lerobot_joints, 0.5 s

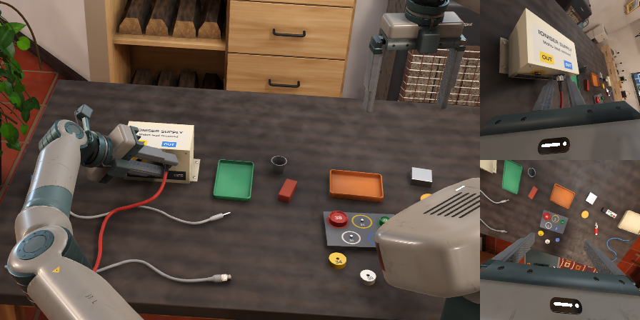R joints 120 24 -105 66 -64 98 -139, 700 -173 313, 0 0 -100, 0 -100 0, 128. L joints 75 31 -67 40 122 -63 -3, 882 247 61, 37 -75 -54, -11 -61 78, 31. Torso joints 594. Camera -367 334 1015, 79 -16 -60, -16 -99 5
{"right_j1.pos": 120.2, "right_j2.pos": 24.0, "right_j3.pos": -105.4, "right_j4.pos": 66.4, "right_j5.pos": -63.6, "right_j6.pos": 98.3, "right_j7.pos": -139.1, "right_grip.pos": 100, "left_j1.pos": 74.8, "left_j2.pos": 31.0, "left_j3.pos": -66.7, "left_j4.pos": 40.0, "left_j5.pos": 122.2, "left_j6.pos": -62.5, "left_j7.pos": -3.1, "left_grip.pos": 24, "t1.pos": 593.8}

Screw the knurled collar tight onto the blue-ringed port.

{"right_j1.pos": 120.2, "right_j2.pos": 24.0, "right_j3.pos": -105.4, "right_j4.pos": 66.5, "right_j5.pos": -63.6, "right_j6.pos": 98.3, "right_j7.pos": -139.1, "right_grip.pos": 100, "left_j1.pos": 72.7, "left_j2.pos": 26.4, "left_j3.pos": -59.5, "left_j4.pos": 26.6, "left_j5.pos": 129.8, "left_j6.pos": -70.2, "left_j7.pos": -10.8, "left_grip.pos": 24, "t1.pos": 593.8}
